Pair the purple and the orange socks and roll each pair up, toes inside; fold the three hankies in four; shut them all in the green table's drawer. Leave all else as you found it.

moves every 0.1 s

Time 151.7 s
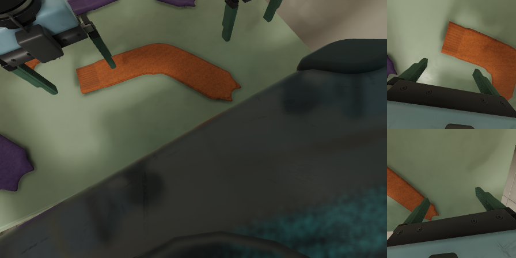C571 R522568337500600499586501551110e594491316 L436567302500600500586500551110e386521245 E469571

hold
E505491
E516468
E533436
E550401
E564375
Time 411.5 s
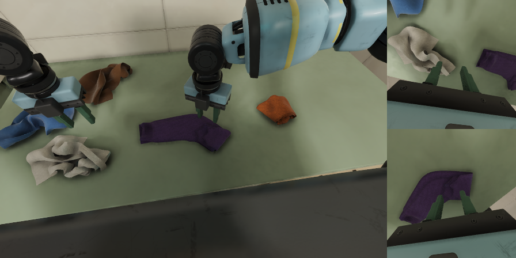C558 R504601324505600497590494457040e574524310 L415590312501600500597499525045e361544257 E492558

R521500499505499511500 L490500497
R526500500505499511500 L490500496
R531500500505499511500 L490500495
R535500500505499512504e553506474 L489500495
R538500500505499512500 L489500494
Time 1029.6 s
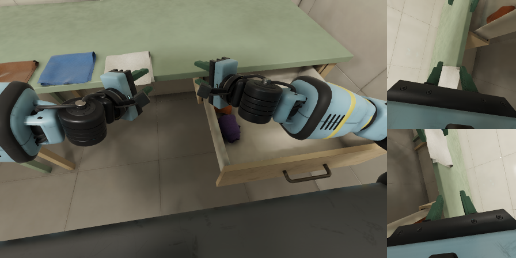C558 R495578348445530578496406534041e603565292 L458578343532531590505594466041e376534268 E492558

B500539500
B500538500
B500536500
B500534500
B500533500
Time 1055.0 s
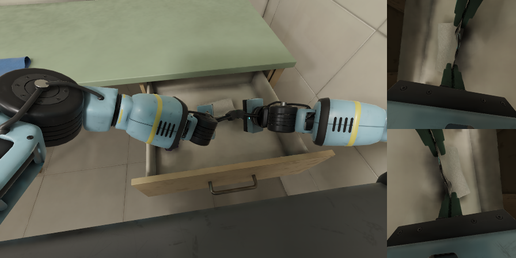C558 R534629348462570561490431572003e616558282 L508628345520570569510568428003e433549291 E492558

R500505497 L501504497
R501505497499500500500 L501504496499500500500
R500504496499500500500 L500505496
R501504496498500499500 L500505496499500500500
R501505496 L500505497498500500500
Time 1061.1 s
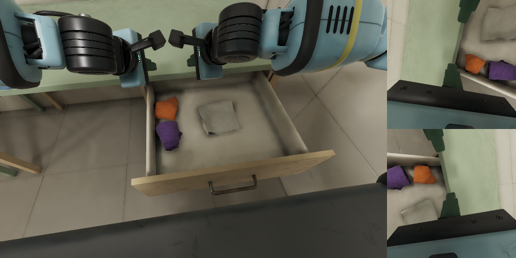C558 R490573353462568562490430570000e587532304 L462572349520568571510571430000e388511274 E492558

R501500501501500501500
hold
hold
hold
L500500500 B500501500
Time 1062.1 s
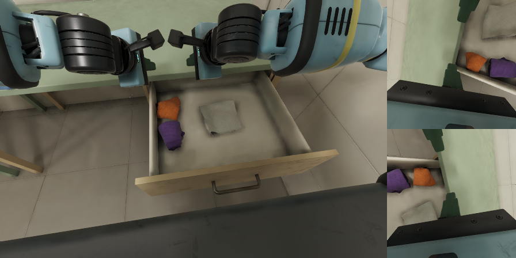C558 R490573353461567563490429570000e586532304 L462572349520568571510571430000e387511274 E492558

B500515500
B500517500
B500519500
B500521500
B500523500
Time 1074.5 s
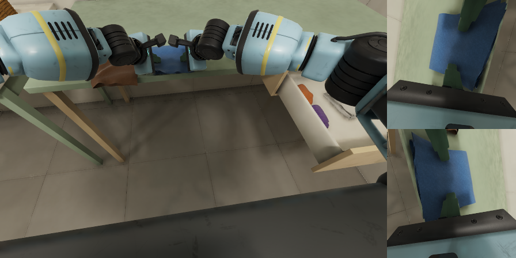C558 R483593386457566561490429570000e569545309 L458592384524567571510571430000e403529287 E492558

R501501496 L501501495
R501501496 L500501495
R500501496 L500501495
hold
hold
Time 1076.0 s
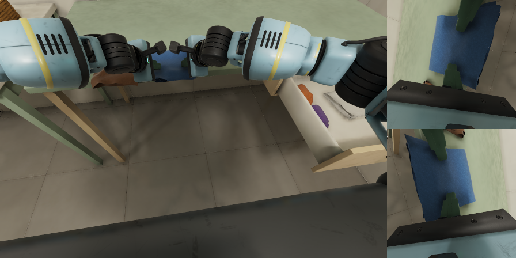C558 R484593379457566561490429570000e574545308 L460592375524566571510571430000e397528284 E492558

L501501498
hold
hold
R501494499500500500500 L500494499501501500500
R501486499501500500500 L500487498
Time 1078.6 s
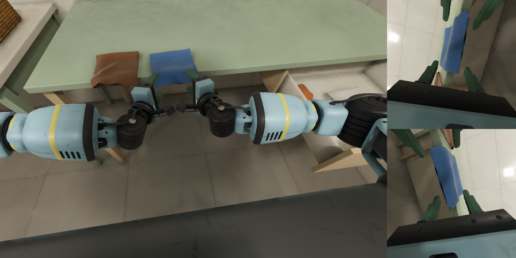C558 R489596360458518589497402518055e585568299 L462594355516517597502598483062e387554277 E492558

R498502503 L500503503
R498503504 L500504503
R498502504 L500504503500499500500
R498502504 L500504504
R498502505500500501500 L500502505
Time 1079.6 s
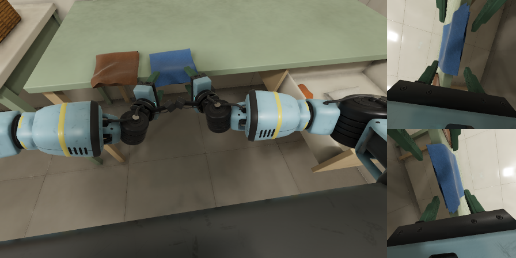C558 R487597365458517589498402517060e582569299 L461596360515517597503598482062e389555278 E492558

R499499505 L499499506
R499500505 L499500505
R499500505 L499500505
R500500505 L500500506
R500500505 L500500506
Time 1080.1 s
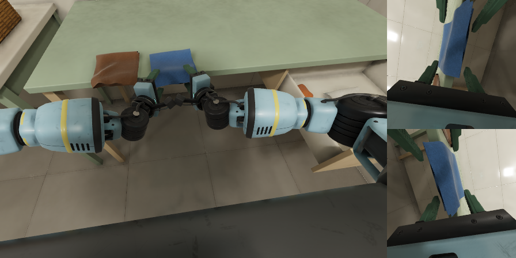C558 R486597367458517589498402517060e581569300 L461596363515517597503598483062e390554279 E492558

R500500505 L499500506
R500499504 L499500505
R500499504 L499500505
R500500504 L499500504
hold
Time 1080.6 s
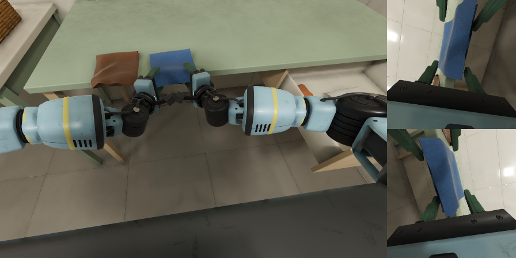C558 R486597370458517589498402517060e581568300 L460596366515517597503598482062e391554279 E492558

L500500501
hold
hold
R500499500500500500497
R500498500500500500497e500496502 L500498500
R500497500 L500496500500500500497
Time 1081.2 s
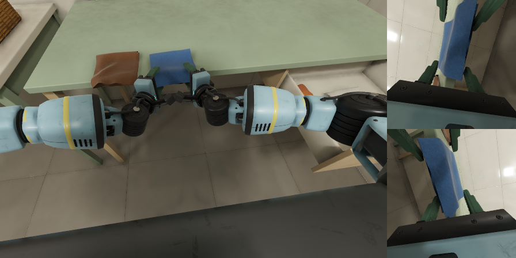C558 R486596370458516589498402517057e581568300 L460596366516517597503598482062e391554279 E492558

R500496499500500499500 L500495500
R500496499500500499496 L500495499501500500497
R501496498 L500496498
R501496498500500500497 L500496498500500500496
R501496497 L501496497
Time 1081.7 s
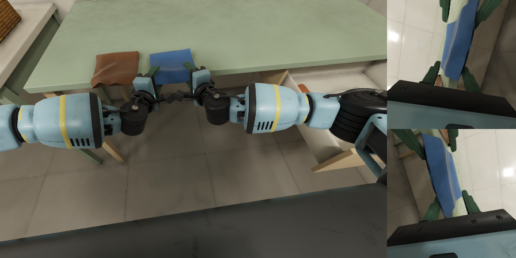C558 R487594369458517589497402517050e581566301 L460593366515516597503599483052e390553279 E492558

R500496496500500500495 L501496496500501500494
R500497496 L501497496e498494500
R501496497500500500495 L500496497500500500494
R501497497 L500496498
R500497497 L500497498
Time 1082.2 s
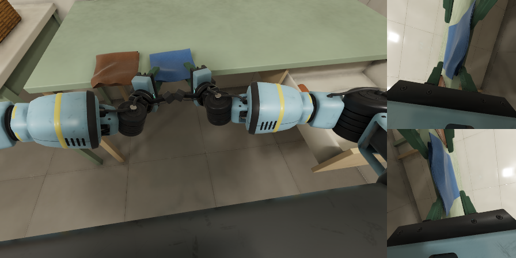C558 R487592368458517589497402517040e583565301 L461592364516516597502599483040e389551279 E492558

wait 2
L500500500
hold
R500500501500500500497
R500500502500500500497 L500500502
R499500504 L499499504500500500497
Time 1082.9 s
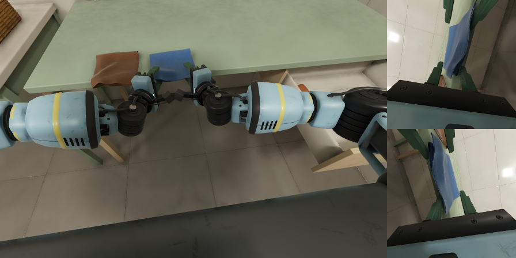C558 R487592367458517589497402517040e583565301 L461591364516516597503599483040e389551279 E492558

R499500505 L499499504
R499500505 L500499504
R500500505500500501497 L500499504
R500500505 L500499504
R500500503
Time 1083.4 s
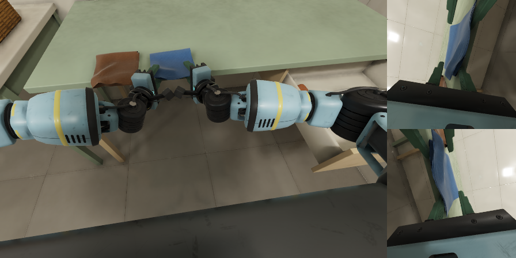C558 R486592370458516589498402517034e582565301 L460590366516516597503598483037e389551279 E492558

L500500501
hold
hold
R499500501501500500495 L500501497500500500495
R499501501501500500490 L500501495500499500491
L500502495
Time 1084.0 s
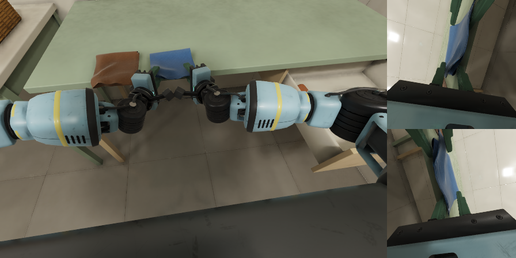C558 R486593370458516589498401517024e581566301 L460591365515516597503599483028e389551279 E492558

R499500501501499500494 L501502496500500501493
R499501501 L500503497
R500503501500500500494 L500503499500500500492
R500504500 L500504499
R500503500500500500496 L500504499500500500495
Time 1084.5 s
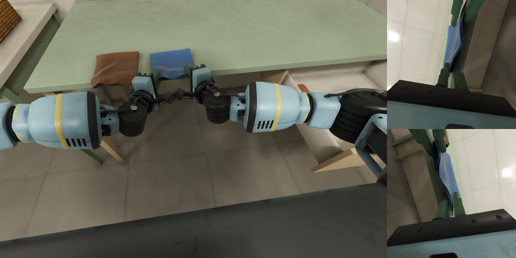C558 R486593370458516589498401516012e581566301 L461592364515516597502599483013e389552279 E492558

R500505500 L500504499
R500504499500500500495 L500503500500500500495
R500504499 L500503500
L500502500
R500501500
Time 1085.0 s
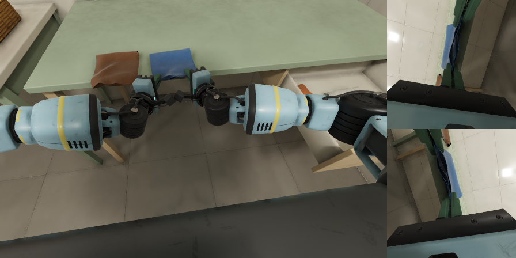C558 R486595369458516589498401516003e581567300 L461593363515516597502599483003e389553279 E492558

hold
hold
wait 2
R501494500497500499500e502489504 L500496499497500499500
R501489500495500499500e503483505 L499490499495500499500
R501485500495500499500 L499485500495500499500
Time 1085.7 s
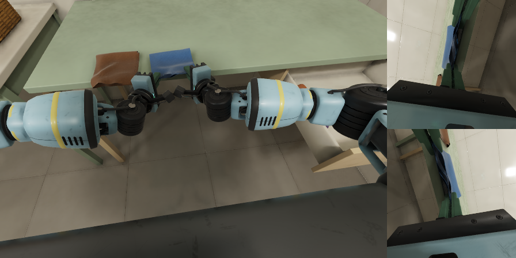C558 R487592369458520588497402521003e582564301 L461591363516520597503598479003e389551279 E492558

R501485501494500499500 L498484501494500499500
R501485502493500499500 L499484502493500499500e497479501
R501483503492500498500 L499483503492500499500e497474501
R501482503491500498500 L499483503491500499500
R500481503490501498500 L498481503490500499500
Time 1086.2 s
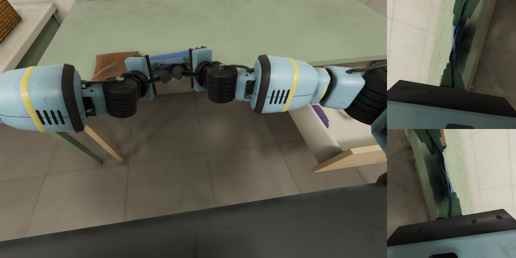C558 R487583371458533585495406534003e583554304 L461582364517533593505594466003e387539279 E492558

R500481503490501498500 L498481503490500499500
R500480503490500498500 L498480503490499499500
R501480502490500499500e500473503 L499480503490499499500
R501480501491500499500e497473503 L499480502491500499500
R501480500491500498500 L499479500491500499500
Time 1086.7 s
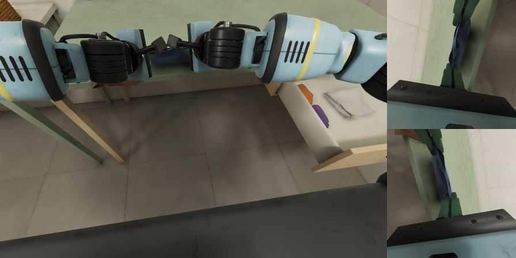C558 R486572372459548578493414550003e582541306 L460571366518548586507586450003e388526279 E492558

R501479500491500498500 L499479499491500499500
R501478499491501498500 L499478499491500499500e505471496
R501478499491501498500 L499478499491499499500e507471496
R501478499491500498500 L499478499491499500500e506477496
R502481499491500499500 L499480499491500500500e505483497
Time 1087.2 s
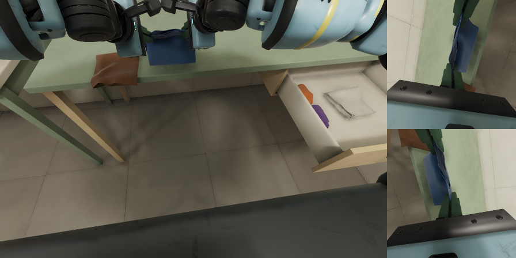C558 R486562371461560570491422562003e580529306 L460560365519560578509578438003e390512277 E492558

R501483499491500499500 L499484499491500499500e504486497
R501487498491500498500 L499487498491500499500e505488498
R502492494494501498500 L500492495493500500500
R503492490497501499500 L501493490496500500500
R504494484497500500500 L501495483498499500500
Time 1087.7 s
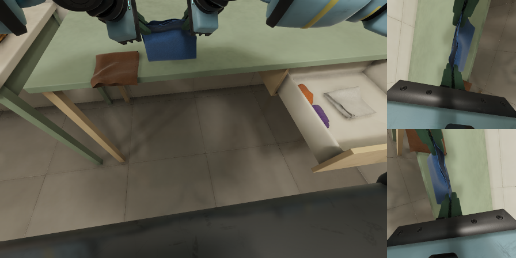C558 R487555367462569561489431571003e579524306 L461554362521569569510569428003e391507275 E492558

R504495478497500500500 L502495478498499500500
R505497473e509493496 L503497473497500500500
R505498472498500499500e511492495 L502499472497500500500
R504500483 L501499482
R502501494 L500501493
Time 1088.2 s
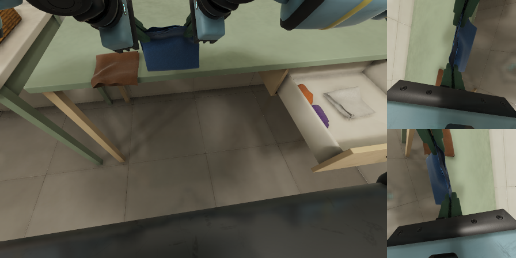C558 R488553356462571559489433574003e583521304 L463552350521571567510567426003e387504271 E492558

hold
R501500501500501500500
hold
hold
hold
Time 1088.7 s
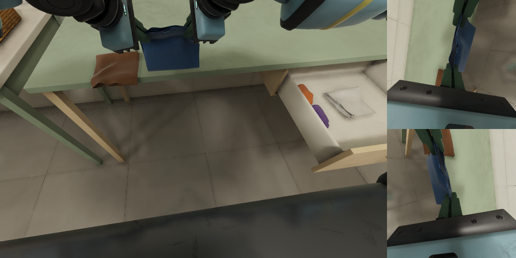C558 R488553356462571559489433574003e583521304 L463552350521571567510567426003e387504271 E492558

hold
hold
hold
hold
hold
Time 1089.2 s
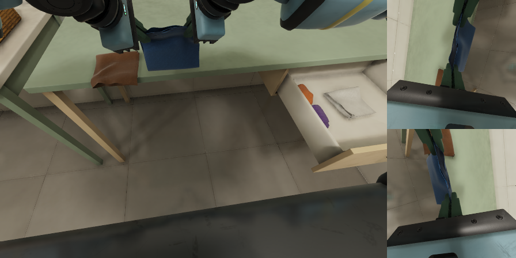C558 R488553356462571559489433574003e583521304 L463552350521571567510566426003e387504271 E492558

hold
hold
hold
hold
hold
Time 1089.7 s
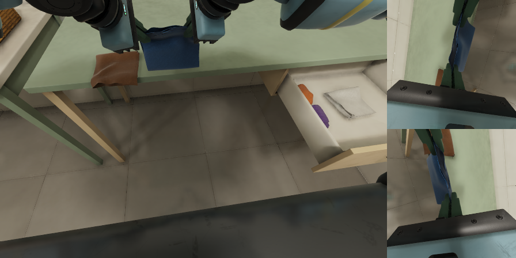C558 R488553356462571559489433574003e583521304 L463552350521571567510566426003e387504271 E492558

hold
B500499500
B500497500
B500494500
B500492500
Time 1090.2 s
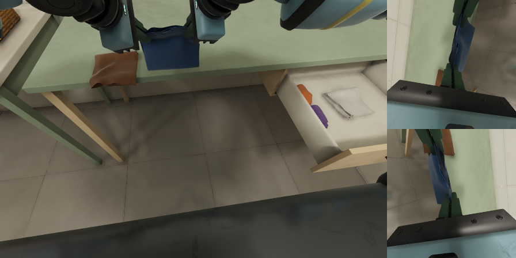C558 R488553356462571559489433574003e583521304 L463552350521571567511566426003e387504271 E492558

B500490500
B500487500
B500485500
B500483500
B500481500
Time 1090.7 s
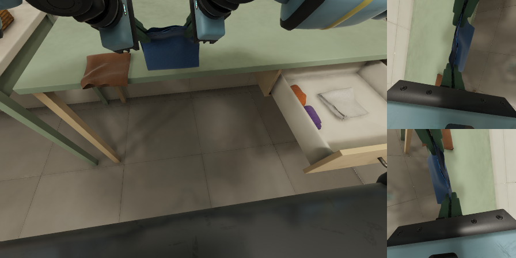C558 R488553356462571559489433574003e583521304 L463552350521571567511566426003e387504271 E492558

B499479500
B499477500
B500476500
B500473500
B500472499
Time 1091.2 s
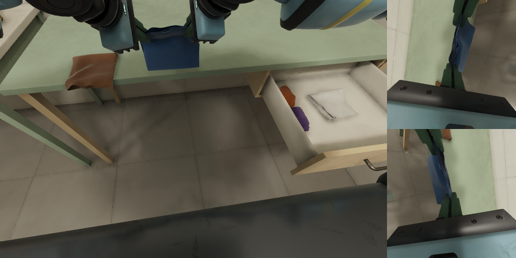C558 R488553356462571559489433574003e582521304 L463552350521571567511566426003e386504271 E492558

B500470499
B500469500
B499467500
R501501501 B499465500
B500464500
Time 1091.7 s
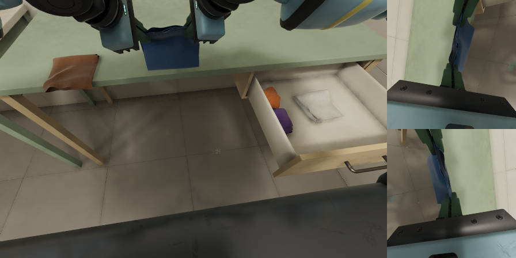C558 R488553356462571559489433574003e583521304 L463552350521571567511566426003e388504271 E492558

B500463500
L498501501 B500463500
B499462500
B499461499
B500460499
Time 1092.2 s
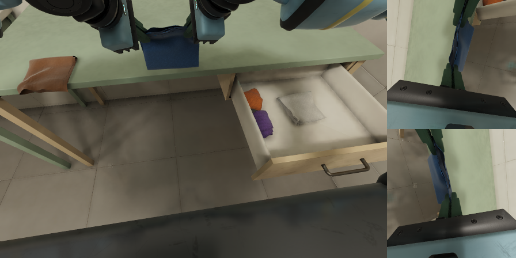C558 R488553356462571559489433574003e583521304 L463552350521571567511566426003e388504271 E492558

B500460500
B500459500
B499459500
B499460500
B500459500
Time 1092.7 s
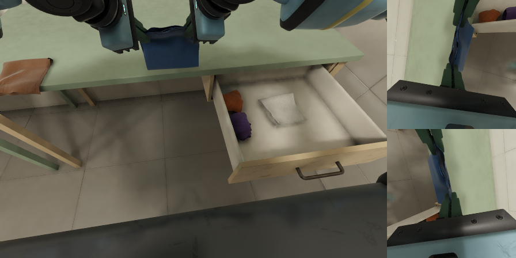C558 R488553356462571559489433574003e581521304 L462552350521571567510567426003e385504271 E492558

B500460499
B500460499
B499460500
B499460500
B500462500
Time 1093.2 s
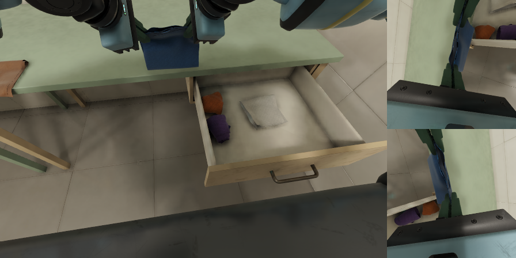C558 R488553356462571559489433574003e581521304 L462552350521571567510567426003e385504271 E492558

B500463500
B500463500
B499464500
B499466500
B500467499
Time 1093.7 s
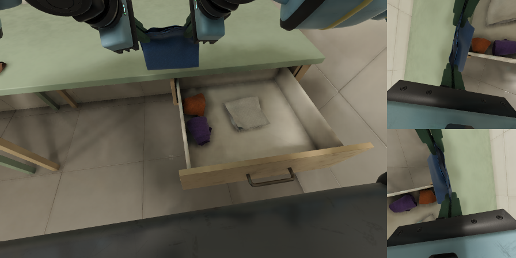C558 R488553356462571559489433574003e581521304 L462552350521571567510567426003e385504271 E492558

B500468499
B500470500
B500472500
B500474500
B499476500
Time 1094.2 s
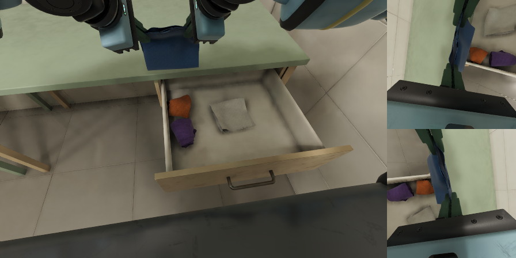C558 R488553356462571559489433574003e582521304 L463552350521571567511566426003e386504271 E492558

B499477500
B500479500
B500481500
B500483500
B500486500
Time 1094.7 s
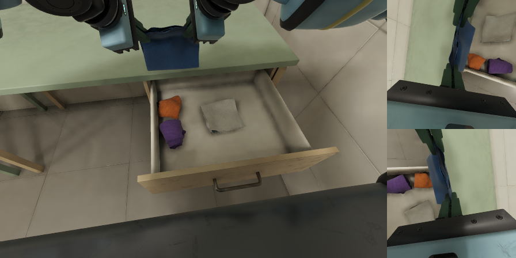C558 R488553356462571559489433574003e583521304 L463552350521571567510566426003e387504271 E492558

B500488500
B500490500
B500492500
B500494500
hold
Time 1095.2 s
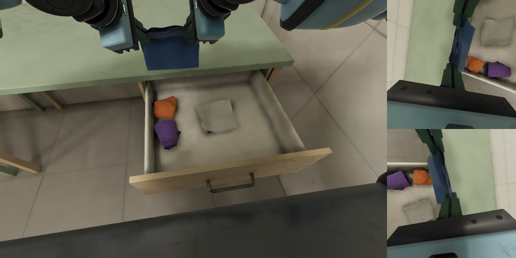C558 R488553356462571559489433574003e583521304 L462552350521571567510566426003e387504271 E492558

hold
hold
R510503499 L510503499
R521506499499500500500 L521506499499500500500
R527508500 L526508499
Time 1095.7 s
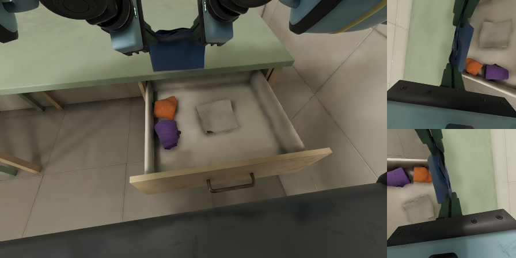C558 R494555356462572558489434574003e587522303 L468554350521572566511566426003e390504273 E492558

R526510500499500500500 L526509500499500500500
R524511500 L524510500e522500512
R524512500498500499500 L524512500499500500500e522500511
R524512501 L524512500499500500500
R524513501 L524513500498500500500
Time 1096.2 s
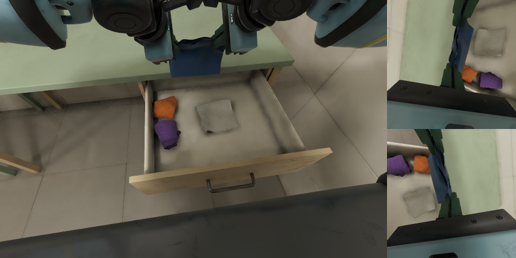C558 R507561356462573557489435575003e598526298 L481559350521573565511565424003e401505279 E492558

R524515502499501500500e519506489 L524514501
R526517503498500500500e519506488 L526516502499500500500
R526518503 L526518503
R526520503499500500500 L526520503499500500500
R526521503499500500500 L526522502498500500500
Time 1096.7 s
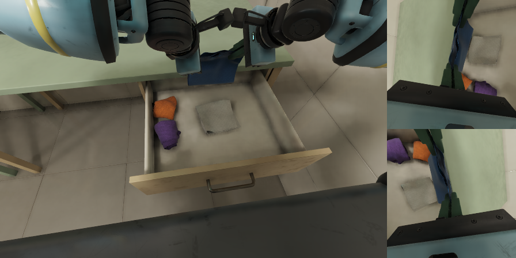C558 R521571357462574556489437577003e609531292 L495569351521574564511563423003e414510286 E492558

R524522503498500500500 L524522502
R519522503 L519522502499500500500
R515521503499500499500 L515521502e515511505
R511520503 L511520503e513510504
R508521504500500500500 L508521503e512511504
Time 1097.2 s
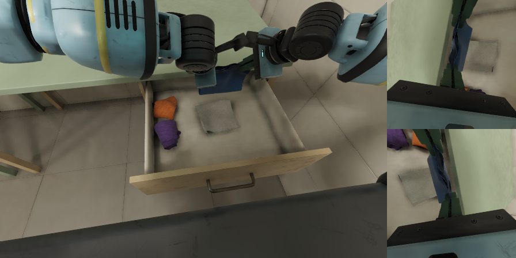C558 R529581358463575554488438578003e614536287 L504580352521575563511562422003e424517290 E492558

R506521506 L505521505501500500500
R504520507501501500500e500506500 L505520506
R503519507502501500500e500505500 L504520507
R502518507 L502519508501500500500
R501518507 L501518507
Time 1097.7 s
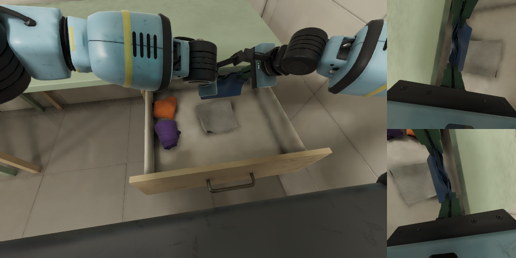C558 R532592362463574556489437577003e614540287 L506590356521574564511563423003e428524291 E492558

R501515508501500500500 L501515507501500500500
R500514506502500501500 L500513506502500500500
R500512506502500501500 L500513505502500500500
R499512505502500500500 L500512505502500500500
R499510506503500500500 L500511506502500500500
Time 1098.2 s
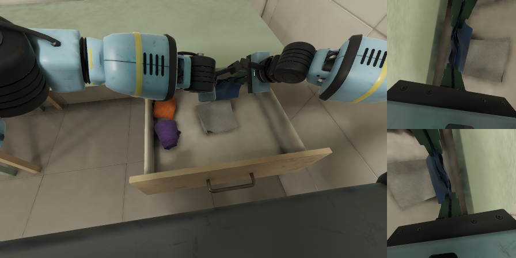C558 R532599365463572558489434574003e613544288 L506598359521572566511566425003e430530292 E492558

R499510506 L499509506503500500500
R499509506502500501500 L499508506
R499508506502500501500 L499508505502500501500
R499506505502500500500 L499507505502500501500
R499503503 L499504503
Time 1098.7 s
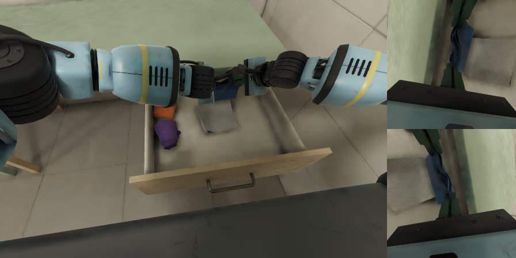C558 R531604368462569561490431572003e611548289 L506603362520569570510569429003e432534292 E492558

R499501501501500500500 L499501501
Le502496500
hold
hold
hold
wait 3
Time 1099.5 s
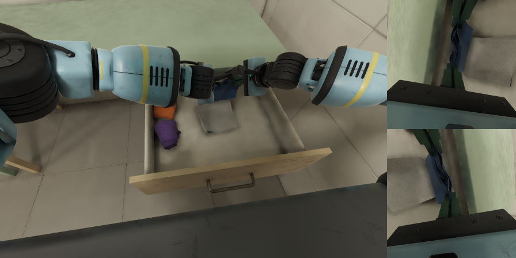C558 R531604369462569562490430571003e611548289 L505603363520569570510569429003e432534292 E492558

R499499496 L499499496
R498499493 L497499493
R497499492 L497499492
R498499493 L497500493501499500500
R499501493 L499501493
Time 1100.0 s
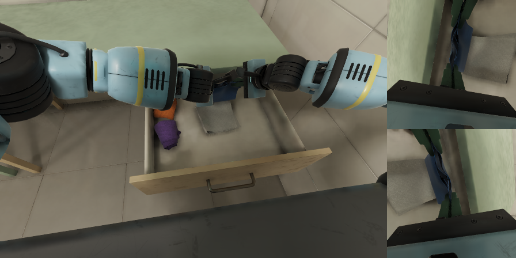C558 R530604365462569562490430571003e612548288 L504602360520568570510570429003e430533292 E492558

R500503493501500501500 L501503493501500500500
R501506493 L501506493501500500500
R501508494501500500500 L501508493501500500500
R501509494502500500500 L501509494501500500500
R501509493 L501510493502500500500
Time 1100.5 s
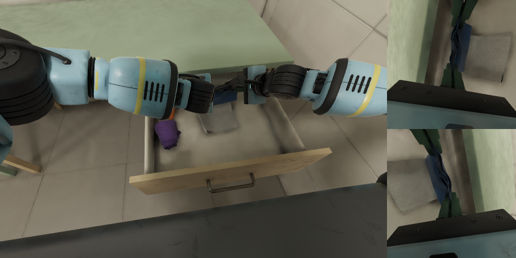C558 R530607362462567563490429570003e614551286 L505605356519567572511571430003e429535292 E492558

R501510492 L501510492
R501510492 L501510491
R502511491 L501511491
R502510491 L501511490
R502511491 L502511490e503503500
